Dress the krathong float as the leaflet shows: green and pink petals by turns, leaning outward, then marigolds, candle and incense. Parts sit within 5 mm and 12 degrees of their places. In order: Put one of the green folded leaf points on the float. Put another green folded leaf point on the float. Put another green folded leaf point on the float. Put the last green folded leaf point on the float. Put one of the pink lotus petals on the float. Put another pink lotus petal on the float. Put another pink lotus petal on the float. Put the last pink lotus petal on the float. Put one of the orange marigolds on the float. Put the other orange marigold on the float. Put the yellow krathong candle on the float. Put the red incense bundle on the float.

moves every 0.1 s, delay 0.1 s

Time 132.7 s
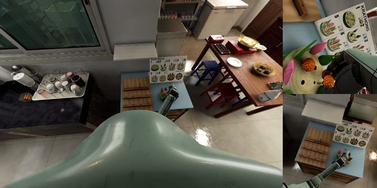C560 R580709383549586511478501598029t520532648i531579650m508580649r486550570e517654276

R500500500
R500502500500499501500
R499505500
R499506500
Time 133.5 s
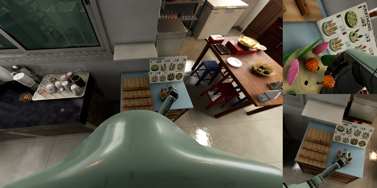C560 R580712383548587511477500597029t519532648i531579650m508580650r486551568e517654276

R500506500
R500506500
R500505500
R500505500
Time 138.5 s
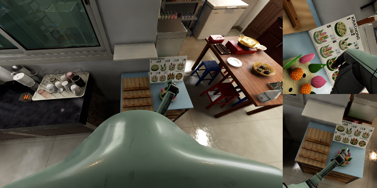C560 R570693385550585515472499596064t520501649i520616650m508552590r486548580e513655274

R451499510504487495500t500510499i500490499
R449500510505485495500t500510495i500490500
R450500510506484495500t501511487i500490495
R450501510506484496500t502511481i501489489
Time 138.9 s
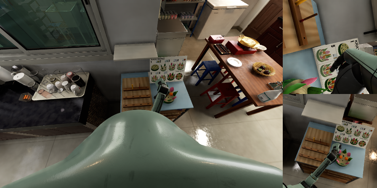C560 R548692390552579532451496587043t520515644i520602649m508552590r486548580e507657268

R450501510506484496500t501506487i501490484
R451501510507484496500t501506492i502491485
R451502510507484497500t501507498i502491492
R451501510507485497500i502491497
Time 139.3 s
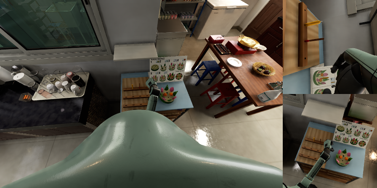C560 R526692396547572551432492573026t522525629i522588631m508552590r486548580e503658263

R451501510507485497500t500507499
R451502511507484498500t500506500i501495500
R452502511507484498500t500498499i500496499m500500499r500500499
R452502511508484498500t500497500i500499500m499500500r501500500
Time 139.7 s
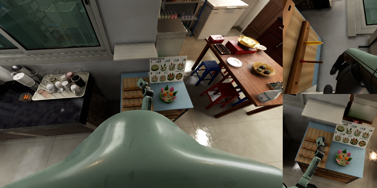C560 R503692401536564568417489554016t522531629i523580631m508552589r486548580e501658263

R452503511508484499500t500499500i500499500
R455505511507485500500t500503500
R459507510506487500500t500504500
R465510508504491500500t500503499i500497499m501500499r499500499
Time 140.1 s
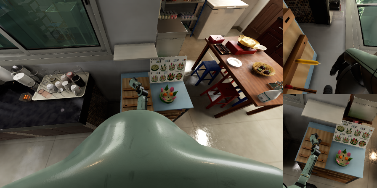C560 R483694406521555580407486534016t522531629i523579631m507552589r487548580e500658266

R473512507502495500500t500501500i499500500m501500500r499500500
R485512504t500501500i500501500
R495510501m500500501
R500506500
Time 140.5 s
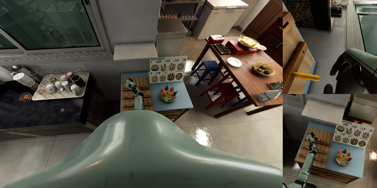C560 R475699407518554582406486530014t522533629i523580631m508552589r486548580e499657269

hold
hold
hold
R500505501
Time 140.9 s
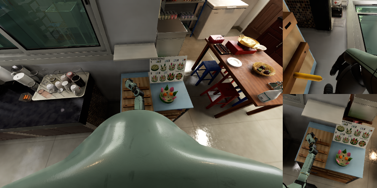C560 R475700408518554582406486530014t522533628i523580631m508552590r486548580e499657269

R500512502
R500516501
R500517500
R500514500
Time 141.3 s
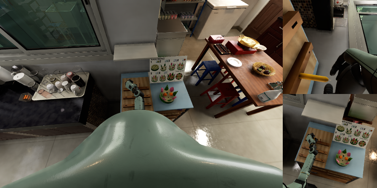C560 R475706408518554582406486530014t522533628i523580631m508552590r486548580e498657271

R500509500
hold
hold
hold
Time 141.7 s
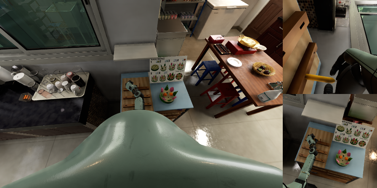C560 R475708408518554582406486530014t522533628i523580631m508552590r486548580e498657271

Rt500503500i500496500
Rt500505500i500495500
hold
Ri501495500
Ri501495500
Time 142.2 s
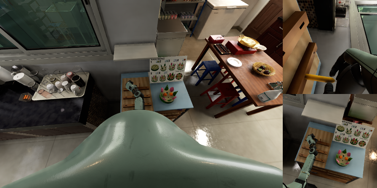C560 R475708408518554582406486530007t522538629i524575631m508552590r486548580e498657271

Rt500501500i501495500
Rt500502500i501495500
Rt500503500i500495500
Rt500499500i500499500
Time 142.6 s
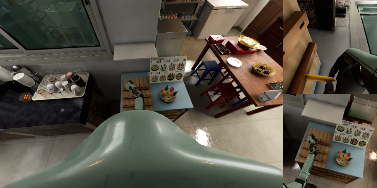C560 R475708408518554582406486530003t522539629i525570631m508552590r486548580e498657271

Rt500501498i500498498m500500499r500500499
Rt501504497i501496497m500500496r500500496
Rt501507497i501495497
Rt501506498m500500496r500500496
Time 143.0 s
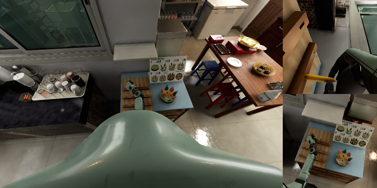C560 R475708408518554582406486530002t522539628i525568630m508552587r486548577e498657271

Rt501507498i501494498m500500496r500500497
Rt500506498m500500496r500500497
Rm500500496r500501497
Rm500500496r500501497
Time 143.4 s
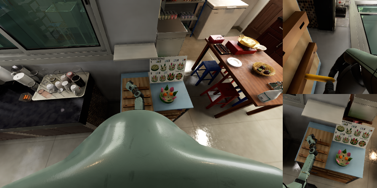C560 R475708408518554582406486530001t522540628i525568630m508552582r486548573e498657271

R500497500t501505499i501495498m500500496r500501497
R500492500t501504499i501496498m500500496r500501497
R500487500t500503499i500497498m500501497
R500483500m500501499r500502499
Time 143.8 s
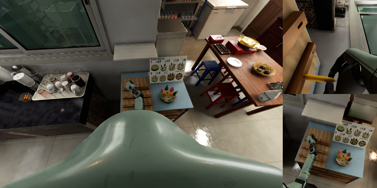C560 R475706408518554582406486530001t522540629i525568631m508552577r486550569e498657270

R502476499t500503499i500497499m500501501r500501500
R504468499m500500502r500500501
R512463498t501502499m500500502r500499502
R523461497m500500502
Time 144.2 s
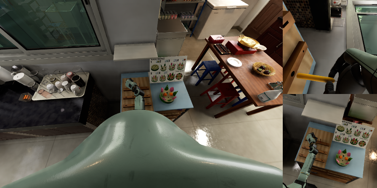C560 R476694408518554582406486530002t522540629i524568631m508553578r486551569e499657268

R534466495500499501500i500498499m500500502r500500502
R543475494
R548485493500500500500m500500502r500500501
R550493493
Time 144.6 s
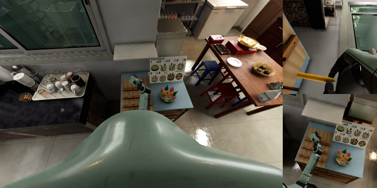C560 R492681405516554582405485529003t523539629i524568631m508553580r486550572e502657267

R551497493r500499501
R552499492
R552501492
R552501493
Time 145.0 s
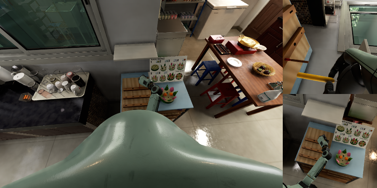C560 R515679402517554582405485529003t523539629i524568631m508553581r486550572e507657268

R552501493
R552501492
R552500492
R552501493
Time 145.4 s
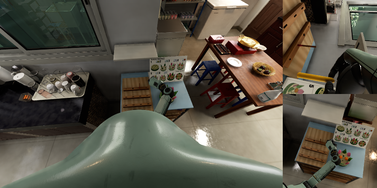C560 R537680398516554583405485529003t523539629i524569631m508553581r486549573e515655272

R551504493
R551507492
R548513493
R543521494
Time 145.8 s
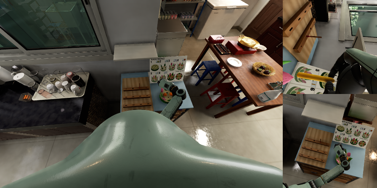C560 R560682395517554583405485529003t523539629i524568631m508553581r486549573e526651277

R532526495
R520528496
R509524498
R502516500
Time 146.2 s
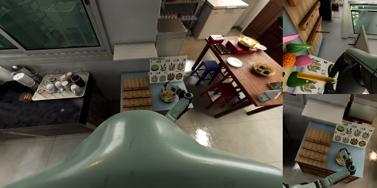C560 R572693393516554583405485529003t523539629i524568631m508553581r486549573e533648281

R500509500
hold
hold
hold
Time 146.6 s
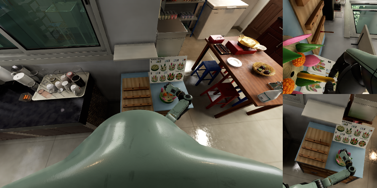C560 R573697393517554582405485529003t523539629i524569631m508553581r486549573e533648281

hold
R499503500t500504498i501496497
R499506499t500507497i501493496m500500498r500501498
R500505499m500500497r500501497
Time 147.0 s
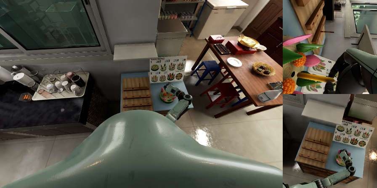C560 R572698393517554582405485529002t522540628i525568630m508553581r486550572e533648281

Rm500500497r500501497
Rm500500497r500501497
R500499500500499500500m500501497
hold
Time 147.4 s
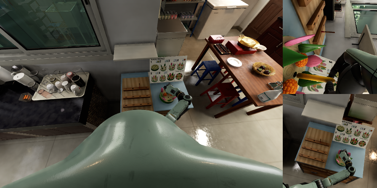C560 R572698393517554583405485529002t522540628i525568630m508554577r486551568e534647281

hold
hold
R500502500500501500500
R500503500501501500500
R499505500
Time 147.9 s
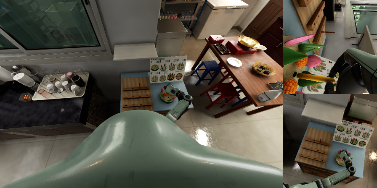C560 R573699393517554582405485529002t522540628i525568630m508554576r486551568e534647281

R500505500
R500505500
R500505500
R500507500
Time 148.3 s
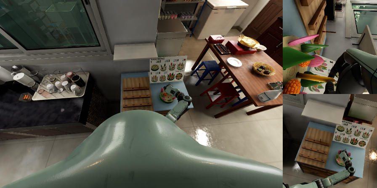C560 R573701393517553583405485529002t522540628i525568630m508554576r486551568e534647282

R500499500
hold
hold
R499500500
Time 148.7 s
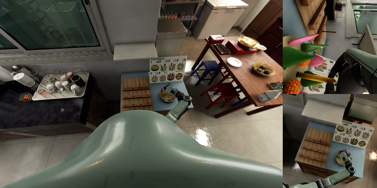C560 R573701393517554583405485529002t521540628i525567630m508554576r486551568e534647281

hold
hold
R500496500
R500492500
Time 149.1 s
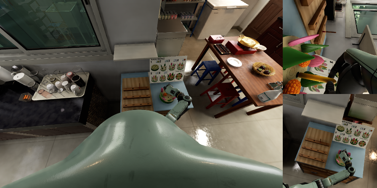C560 R573700393517553583405485529002t521540628i525567630m508554576r486551568e534647282

hold
R500498499
R500499500
hold
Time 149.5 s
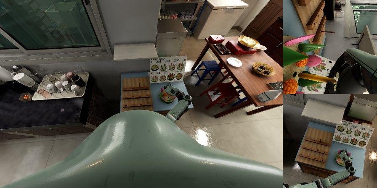C560 R573698393517553583405485529002t521540628i525567630m508554576r486551568e534647281

hold
hold
R500501499
R500503498499500499500
R500505498
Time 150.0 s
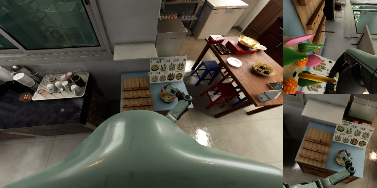C560 R573699393517553583405485529002t521540628i525567630m508554576r486551568e534648281

R500505499499500499500
R500505500t503507498i501495498
R500505500
R500506500
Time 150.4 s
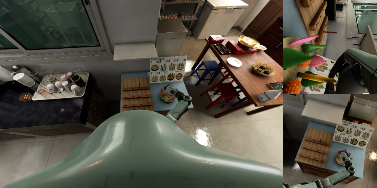C560 R573701392518554582405487529001t522541628i525568630m508554576r486551568e534647281

R500506499
R500500500
hold
R499499501
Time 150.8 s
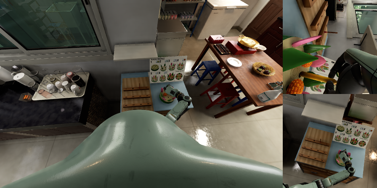C560 R573701392518554582405487529001t523541628i525568630m508554576r486551568e534647282

hold
hold
hold
R500495499
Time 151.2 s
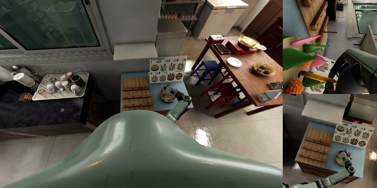C560 R573701393518554582405487529001t523541628i525568630m508554576r486551568e534647281

R500492500
R500494500
hold
hold
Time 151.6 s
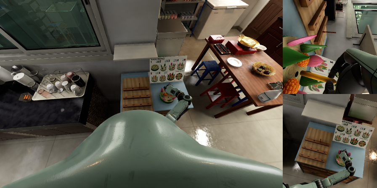C560 R573699392518554582405487529001t523541628i525568630m508554576r486551568e533648281

hold
R500501500500500499500
R500503499499500498500
R501505499499500497500
R501505499
